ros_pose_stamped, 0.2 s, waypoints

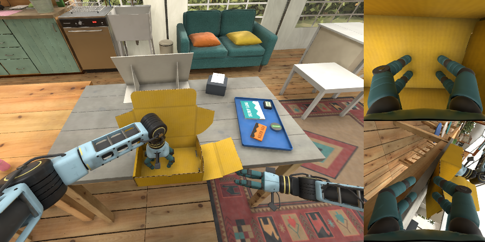R 382 -261 789, 41 85 -33, -21 44 87, 32, tips 18 -24 131, 19 24 131, -19 24 131, -19 -24 131. L 476 46 798, 0 0 -100, -1 100 0, 49, tips 19 33 131, 19 -33 131, -19 -33 131, -19 33 131. Base. Head -6 46. Camera 129 -10 1393, 69 -7 -72, -10 -99 0
right_pose: {position: {x: 0.3816, y: -0.2609, z: 0.7886}, orientation: {x: 0.023, y: 0.814, z: 0.531, w: 0.236}}
right_gripper: {position: 0.0324}
right_thumb: {thumb_x: 0.0184, thumb_y: -0.0242, thumb_z: 0.1310}
right_index: {index_x: 0.0186, index_y: 0.0244, index_z: 0.1313}
right_middle: {middle_x: -0.0186, middle_y: 0.0241, middle_z: 0.1308}
right_ring: {ring_x: -0.0186, ring_y: -0.0244, ring_z: 0.1309}
left_pose: {position: {x: 0.4763, y: 0.0456, z: 0.7976}, orientation: {x: -0.003, y: 1.000, z: -0.001, w: 0.001}}
left_gripper: {position: 0.0495}
left_thumb: {thumb_x: 0.0186, thumb_y: 0.0329, thumb_z: 0.1312}
left_index: {index_x: 0.0186, index_y: -0.0328, index_z: 0.1313}
left_middle: {middle_x: -0.0186, middle_y: -0.0327, middle_z: 0.1314}
left_ring: {ring_x: -0.0186, ring_y: 0.0326, ring_z: 0.1313}
base: {forward: 0.0000, left: 0.0000, turn_left: 0.000}
head: {pan: -0.101, tilt: 0.800}

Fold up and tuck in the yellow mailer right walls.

right_pose: {position: {x: 0.3881, y: -0.2550, z: 0.8229}, orientation: {x: -0.072, y: 0.857, z: 0.480, w: 0.174}}
right_gripper: {position: 0.0323}
right_thumb: {thumb_x: 0.0183, thumb_y: -0.0248, thumb_z: 0.1310}
right_index: {index_x: 0.0186, index_y: 0.0247, index_z: 0.1313}
right_middle: {middle_x: -0.0186, middle_y: 0.0248, middle_z: 0.1312}
right_ring: {ring_x: -0.0186, ring_y: -0.0250, ring_z: 0.1309}
left_pose: {position: {x: 0.4754, y: 0.0462, z: 0.7860}, orientation: {x: -0.001, y: 1.000, z: 0.002, w: 0.001}}
left_gripper: {position: 0.0499}
left_thumb: {thumb_x: 0.0184, thumb_y: 0.0307, thumb_z: 0.1317}
left_index: {index_x: 0.0186, index_y: -0.0364, index_z: 0.1323}
left_middle: {middle_x: -0.0186, middle_y: -0.0354, middle_z: 0.1320}
left_ring: {ring_x: -0.0186, ring_y: 0.0328, ring_z: 0.1311}
base: {forward: -0.0001, left: 0.0000, turn_left: 0.000}
